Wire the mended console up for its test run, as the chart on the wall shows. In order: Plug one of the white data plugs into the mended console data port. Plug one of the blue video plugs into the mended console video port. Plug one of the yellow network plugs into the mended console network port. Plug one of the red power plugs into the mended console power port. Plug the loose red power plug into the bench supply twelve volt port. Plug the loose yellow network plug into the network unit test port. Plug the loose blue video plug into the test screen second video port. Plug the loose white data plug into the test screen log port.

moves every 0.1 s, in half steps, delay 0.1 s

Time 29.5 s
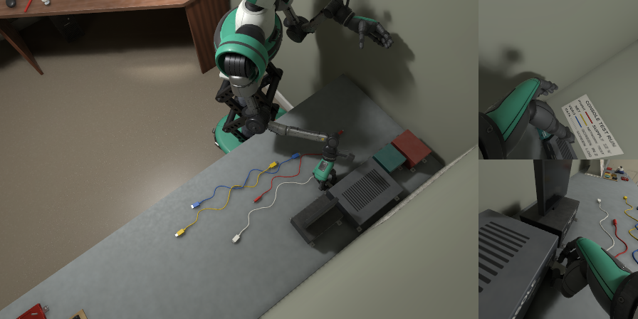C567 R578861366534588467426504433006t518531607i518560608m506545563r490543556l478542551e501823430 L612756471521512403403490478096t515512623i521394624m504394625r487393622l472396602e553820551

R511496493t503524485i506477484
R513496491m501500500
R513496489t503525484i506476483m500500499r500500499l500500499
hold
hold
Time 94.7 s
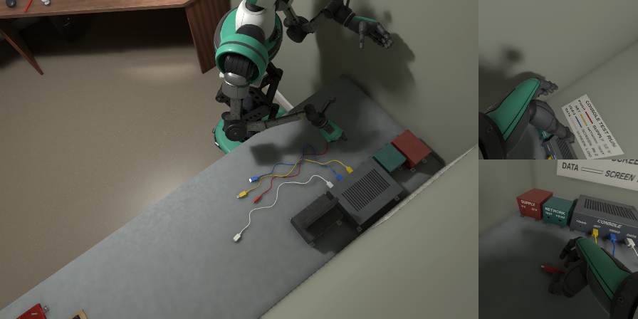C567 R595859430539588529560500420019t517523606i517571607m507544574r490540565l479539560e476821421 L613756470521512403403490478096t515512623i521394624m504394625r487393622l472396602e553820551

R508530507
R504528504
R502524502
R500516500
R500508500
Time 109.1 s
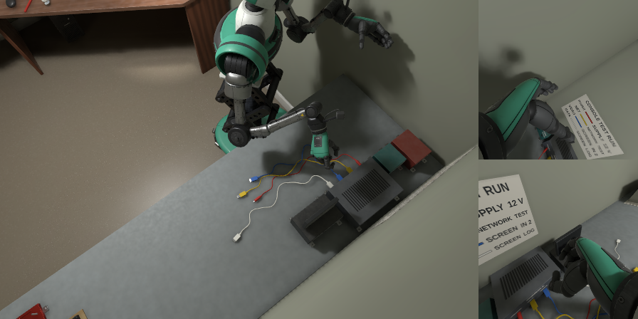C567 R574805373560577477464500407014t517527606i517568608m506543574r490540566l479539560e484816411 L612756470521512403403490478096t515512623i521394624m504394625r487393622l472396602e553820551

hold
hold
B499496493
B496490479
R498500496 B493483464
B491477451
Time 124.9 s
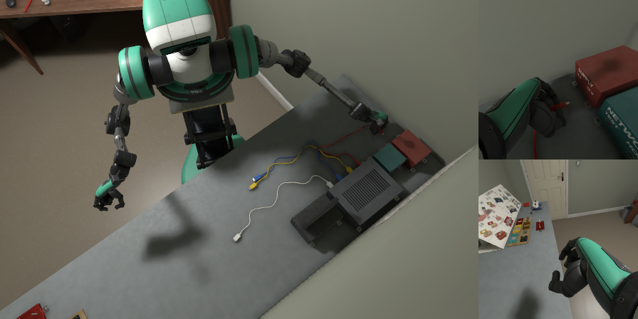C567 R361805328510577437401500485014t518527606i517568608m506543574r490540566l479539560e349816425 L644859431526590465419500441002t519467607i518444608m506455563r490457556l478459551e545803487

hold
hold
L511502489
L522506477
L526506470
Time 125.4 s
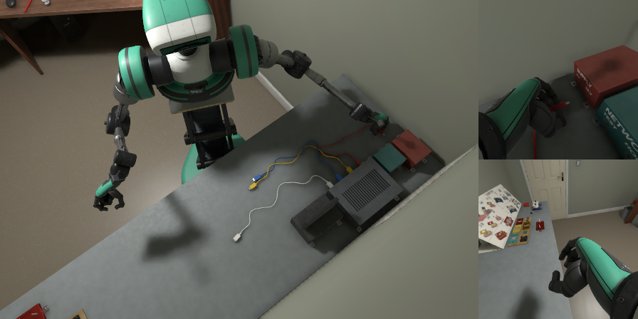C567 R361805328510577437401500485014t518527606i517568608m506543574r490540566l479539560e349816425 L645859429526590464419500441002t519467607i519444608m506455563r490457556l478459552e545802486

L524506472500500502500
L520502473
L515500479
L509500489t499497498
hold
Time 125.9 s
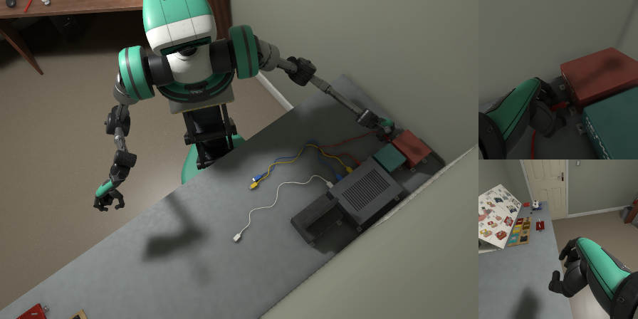C567 R361805328510577437401500485014t518527606i517568608m506543574r490540566l479539560e349816425 L650861423525590465419499441002t519467607i519444608m506455563r490457556l478459552e549801475

hold
L502498498
L504498494
L505498492
L505500492
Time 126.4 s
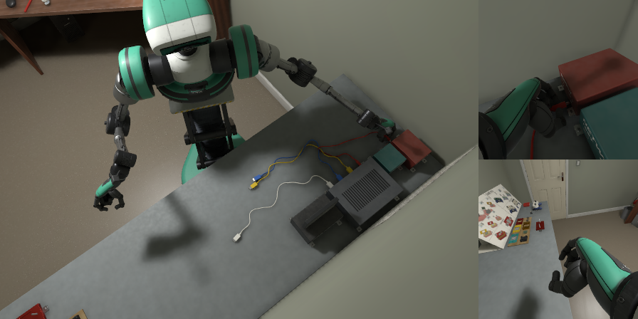C567 R361805328510577437401500485014t518527606i517568608m506543574r490540566l479539560e349816425 L651860422525590464419499441002t518467607i519444608m506455563r490457556l478459552e550801474

L505500492
L507498492
L504498494i501506496
Lt500496498i501507496
Lt501495498i501508496l501500499
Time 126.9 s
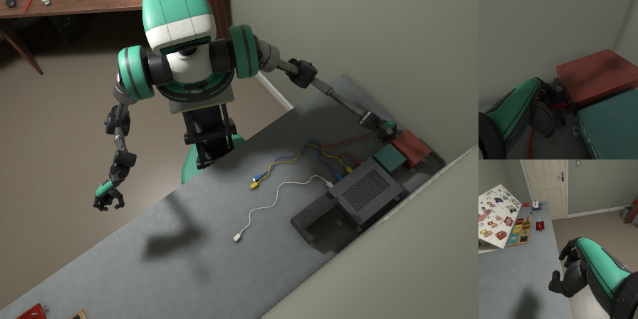C567 R361805328510577437401500485014t518527606i517568608m506543574r490540566l479539560e349816425 L652860421525590465419500441002t517466606i519444608m506455563r490457556l478459552e550800472

Lt501494497i502508495m500500499
Lt501493497i502509495
Lt501492496i502510494
hold
hold
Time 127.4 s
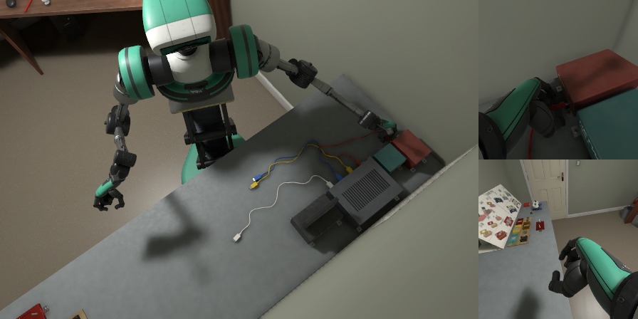C567 R361805328510577437401500485014t518527606i517568608m506543574r490540566l479539560e349816425 L652861421525590465419499441001t517466606i519444608m506455562r490457556l478459551e550800472

Lt502493497
hold
hold
hold
hold
hold
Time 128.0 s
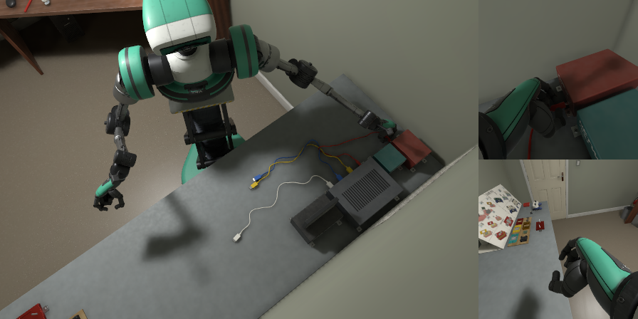C567 R361805328510577437401500485014t518527606i517568608m506543574r490540566l479539560e349816425 L652861421525590465419500441001t517466606i519444608m506455562r490457556l478459551e550800472

L500498496
L500498498
L498498498
L498496496
L496494496
L496494494
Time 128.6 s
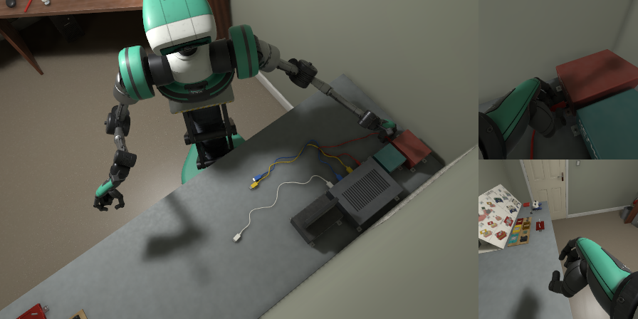C567 R361805328510577437401500485014t518527606i517568608m506543574r490540566l479539560e349816425 L651860421525590465419499441001t519466606i519444608m506455562r490457556l478459551e550801472

hold
hold
hold
L500498498
L502498498
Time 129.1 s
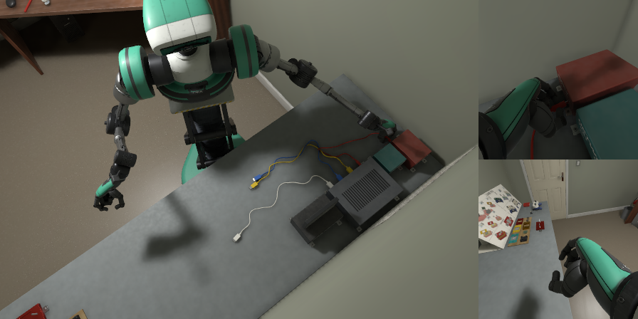C567 R361805328510577437401500485014t518527606i517568608m506543574r490540566l479539560e349816425 L651860421525590465419499441001t519466606i519444608m506455562r490457556l478459551e550801472

L504500496
hold
L502500494
hold
hold
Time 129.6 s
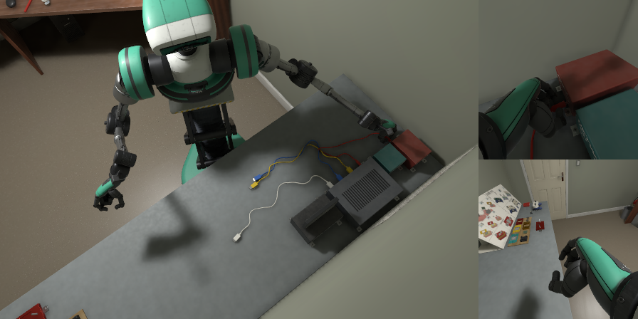C567 R361805328510577437401500485014t518527606i517568608m506543574r490540566l479539560e349816425 L651860421525590465419499441001t519466606i519444608m506455562r490457556l478459551e550801472

L502498496
hold
Lt500490495i503513492m500500501
L502498494t501483490i504519486r500500501l500500501
L503498492t502478486i505523482
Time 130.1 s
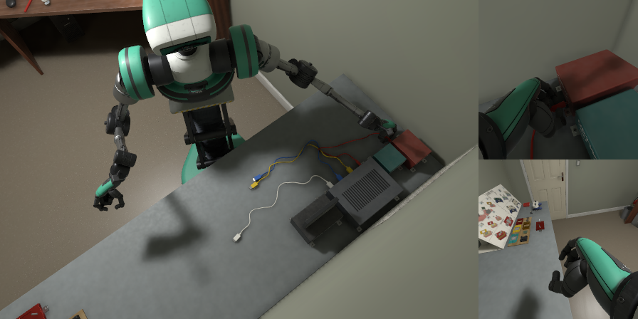C567 R361805328510577437401500485014t518527606i517568608m506543574r490540566l479539560e349816425 L651860421525590465419499441001t518466606i519444608m506455563r490457556l478459551e550801472

L503496488r499500500
L503494484t503478487i506524481r500500499
Lm500500499l500500499
L503494486t503478487
hold
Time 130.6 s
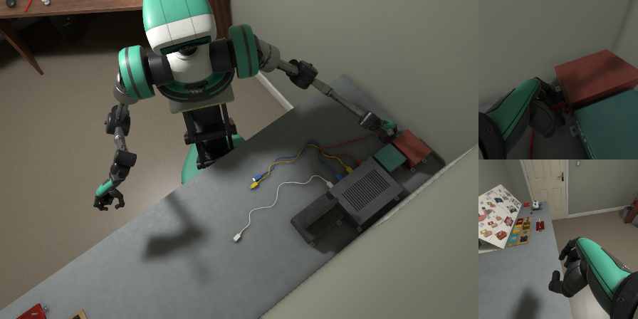C567 R361805328510577437401500485014t518527606i517568608m506543574r490540566l479539560e349816425 L652860420525590465420499440000t518465606i518444608m506455563r490457556l478459551e551800470

hold
hold
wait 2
L503494484
L505492480
L508492476
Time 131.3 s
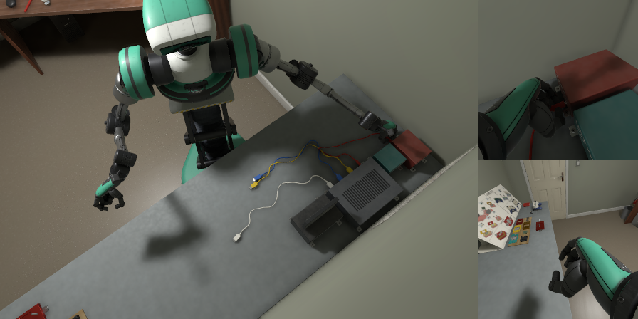C567 R361805328510577437401500485014t518527606i517568608m506543574r490540566l479539560e349816425 L652860420525590465420499440000t517464606i518443608m506455562r490457556l478459551e551800469

L510492473
Lt504478485i506524482
L505492478
L503492480
hold
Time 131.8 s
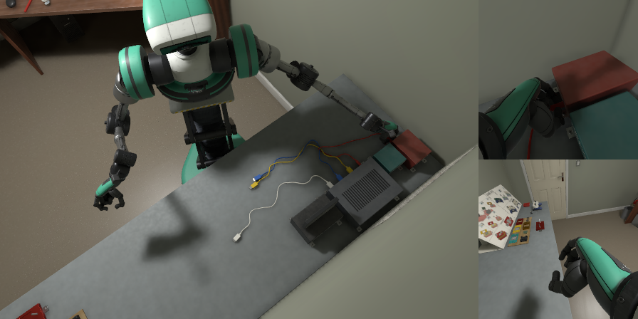C567 R361805328510577437401500485014t518527606i517568608m506543574r490540566l479539560e349816425 L653860419525590465420499440000t516464605i518443609m506455562r490457556l478459551e551800467

hold
hold
hold
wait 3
L505492478
L506492476
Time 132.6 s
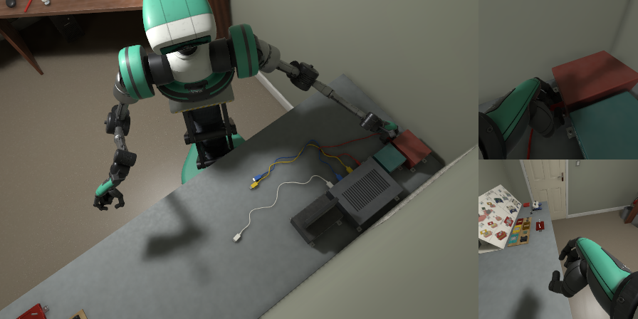C567 R361805328510577436401500485014t518527606i517568608m506543574r490540566l479539560e349816425 L653860419525590465420499440000t516464605i518443609m506455562r490457556l478459551e551800467

hold
hold
hold
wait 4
L503496490
L500500500e503496516
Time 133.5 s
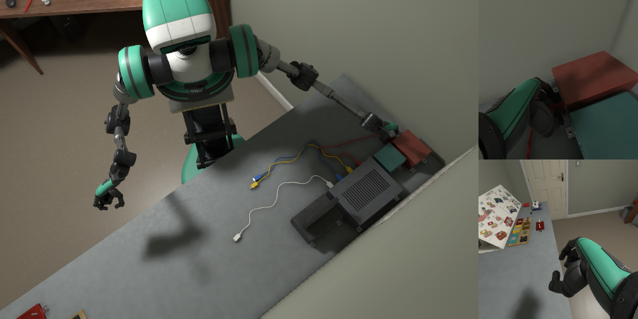C567 R361805328510577436401500485014t518527606i517568608m506543574r490540566l479539560e349816425 L653860419525590465420499440000t516464605i518443609m506455562r490457556l478459551e551800468

L500500500
hold
hold
hold
L503496492
L505494490
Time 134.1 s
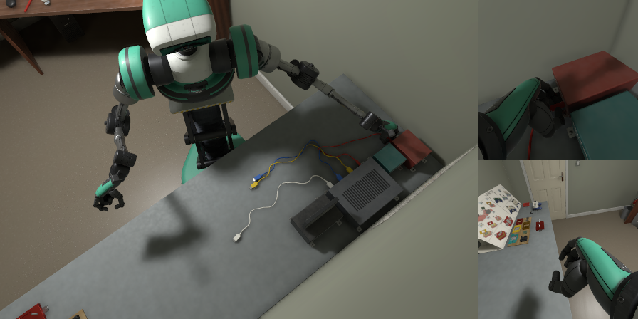C567 R361805328510577437401500485014t518527606i517568608m506543574r490540566l479539560e349816425 L653860419525590465419499441000t517464606i518443609m506455562r490457556l478459551e552799469

L509492487
L511492483
L511492483
hold
hold
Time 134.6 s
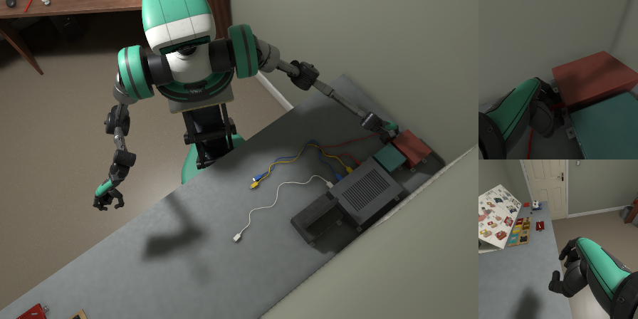C567 R361805328510577437401500485014t518527606i517568608m506543574r490540566l479539560e349816425 L653860419525590465420499440000t515464606i518444609m506455562r490457556l478459551e552799467

hold
hold
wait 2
L507494490
L502496496
L500498500
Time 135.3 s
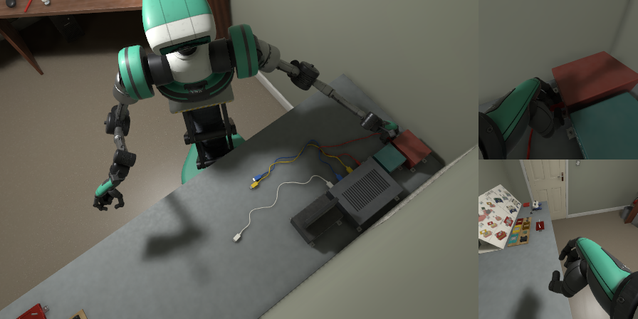C567 R361805328510577437401500485014t518527606i517568608m506543574r490540566l479539560e349816425 L653860419525590465419500441000t516464606i518444609m506455562r490457556l478459551e552799469

L500500502
hold
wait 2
Lt502488493i503513492
L502498496t499500500i500501500
Lt500501500i500499500
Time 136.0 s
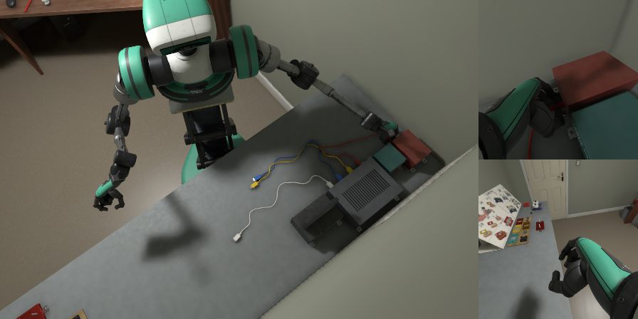C567 R361805328510577437401500485014t518527606i517568608m506543574r490540566l479539560e349816425 L653860419525590465419500441000t517465606i518444609m506455562r490457556l478459551e552799469

L502500496t500502500i500499500
Lt501502499i500499499
L502498500t501503499i500498499
L496484506t501508501i499490499m500501504r500500503l501501503
L491468513t500509501i499490499m500502507r500501504l500501503
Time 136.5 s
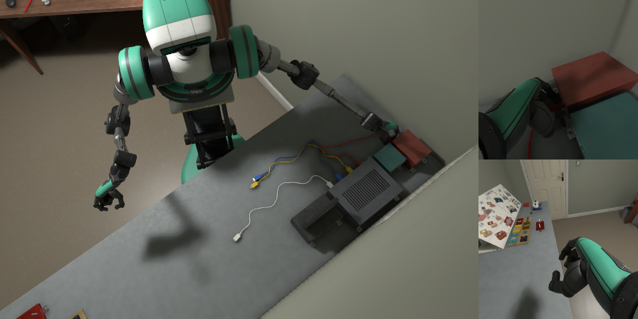C567 R361805328510577437401500485014t518527606i517568608m506543574r490540566l479539560e349816425 L653859419525590464419500441006t517469605i518440608m506456563r490457556l478459551e552799470

L487454521t500504500i499494499m500502507r500502507l501502506
L482450525i500499500m500500506l500501504
L476460530496500498500t500498500m500499505r500499503l500500502
L470476536494498496500r500500502l500500502
L470492534494498496500r500500502
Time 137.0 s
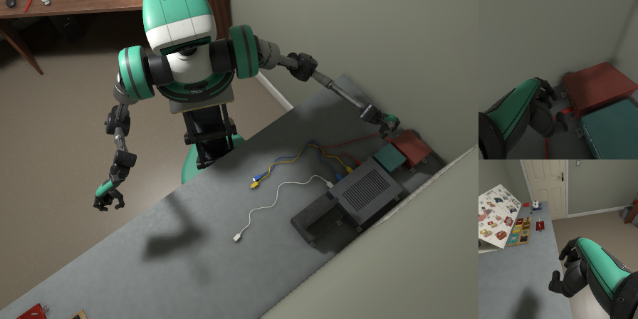C567 R361805328510577437401500485014t518527606i517568608m506543574r490540566l479539560e349816425 L649849425527589463419500441015t517474606i517432608m506457573r490459563l478460557e549799484

L474500528496500498500
L485504517498500498500r500501501l501500501
L496502506r500501501l501500501
hold
hold
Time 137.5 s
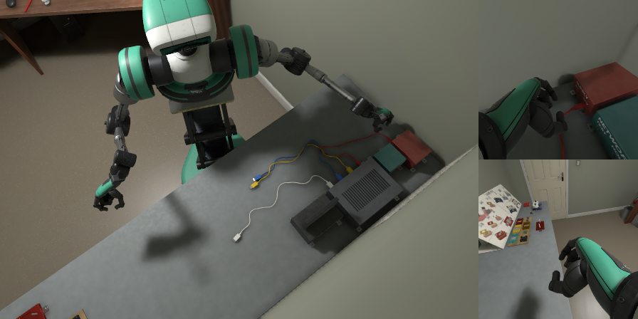C567 R361805328510577437401500485014t518527606i517568608m506543574r490540566l479539560e349816425 L644849430529588461420500441014t517474606i517432608m506457574r490460566l479461559e545801489

hold
hold
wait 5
L480498493498506500500t500503500i500497500e493498516
L457496485498514500500
L433496477500522500500
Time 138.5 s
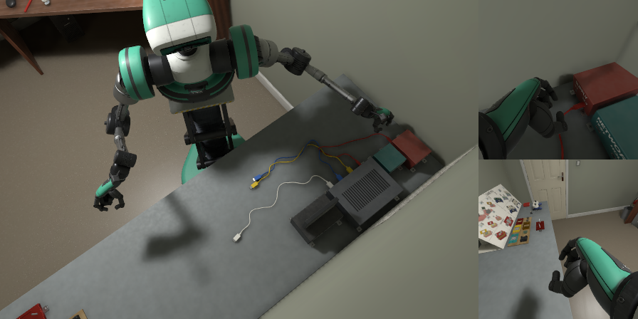C567 R361805328510577437401500485014t518527606i517568608m506543574r490540566l479539560e349816425 L642849428528587460418500443016t517475606i517431608m506457574r490460566l479461559e544801492

L416496470500526500500
L400494463500532500500e465504550
L392492461500536500500e464498552
L389494458500538502500e467496548
L389494458500536502500e469494540
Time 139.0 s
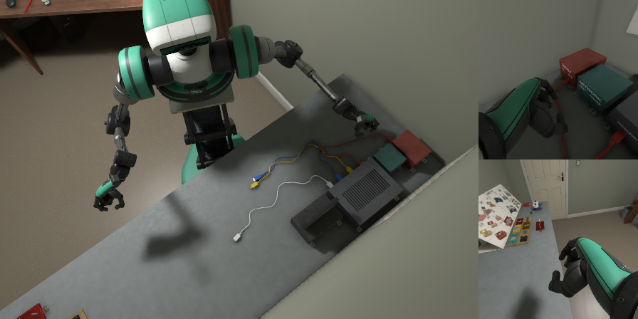C567 R361805328510577437401500485014t518527606i517568608m506543574r490540566l479539560e349816425 L620847421518587455407501463018t517476606i517429608m506457574r490460566l479461559e536803502

L389494458500536502500e473492536
L389492456498538500500e478488533
L387496456498538502500e482488529
L387494456500538502500e486488523
L387496456500538502500e493488518
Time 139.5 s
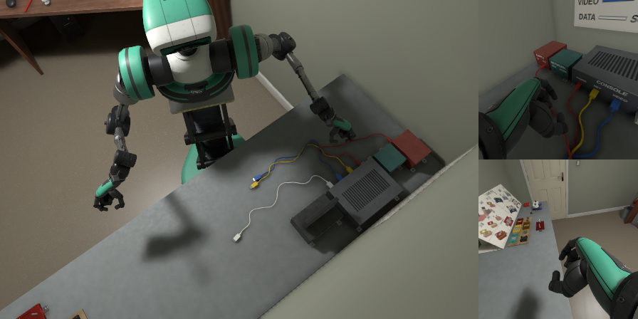C567 R361805328510577437401500485014t518527606i517568608m506543574r490540566l479539560e349816425 L588846409501587451400500498018t517476606i517429608m506457574r490460566l479461559e529800512

L389494456498538500500e499486512
L389494456498536500500e503488508
L389494456500536500500
L389494456500538502500
L389494456500538502500e521498487
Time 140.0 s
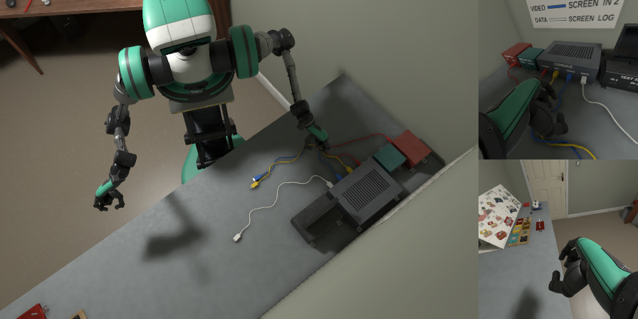C567 R361805328510577437401500485014t518527606i517568608m506543574r490540566l479539560e349816425 L558845398486587454405501530018t517476606i517429608m506457574r490460566l479461559e530798513

L389494456500538502500e527498480
L389494454500536500500e528506470
L389492454498536500500e529508462
L389494456498536502500
L391494457500536502500
